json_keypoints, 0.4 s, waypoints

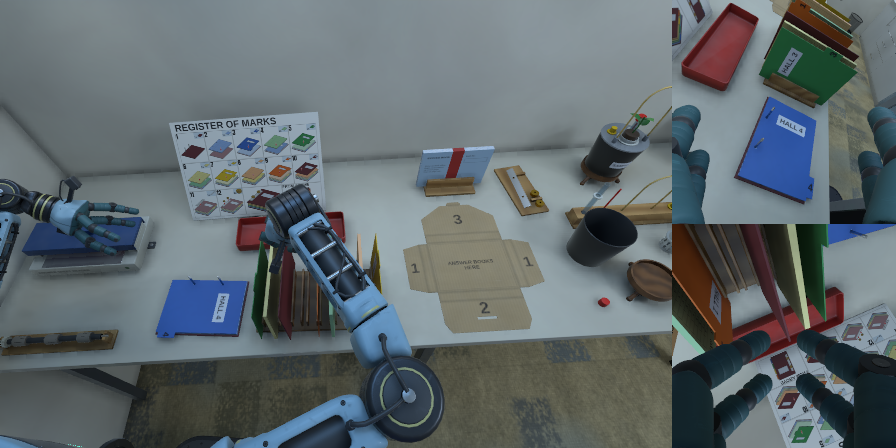R 530 -272 260, 36 23 -90, 13 95 30, 18, tips 19 -17 131, 19 17 131, -19 17 131, -19 -17 131. L 552 117 240, -1 -87 -49, -87 -24 43, 112, tips 19 66 131, 19 -66 131, -19 -66 131, -19 66 131. Base. Camera 106 -427 909, 58 6 -81, 6 -100 -3
{"right": {"points": [487.5, -299.8, 368.4, 527.7, -289.5, 254.3, 532.7, -254.0, 265.4], "thumb": [18.5, -16.9, 131.0], "index": [18.6, 16.9, 131.2], "middle": [-18.6, 17.0, 131.2], "ring": [-18.6, -16.9, 131.2]}, "left": {"points": [553.4, 221.2, 299.3, 495.2, 101.1, 268.8, 609.8, 132.3, 211.8], "thumb": [18.5, 66.1, 131.0], "index": [18.6, -66.1, 131.0], "middle": [-18.6, -66.1, 131.0], "ring": [-18.6, 66.1, 131.0]}, "base": [0.0, 0.0, 0.000]}

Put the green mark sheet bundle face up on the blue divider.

{"right": {"points": [508.1, -357.2, 367.0, 514.4, -371.5, 246.4, 512.9, -333.3, 247.9], "thumb": [18.2, -17.3, 131.3], "index": [18.6, 17.4, 131.1], "middle": [-18.6, 17.1, 131.4], "ring": [-18.6, -16.8, 131.7]}, "left": {"points": [553.5, 221.3, 299.2, 495.3, 101.2, 268.7, 609.9, 132.4, 211.7]}, "base": [0.1, -0.2, 0.000]}
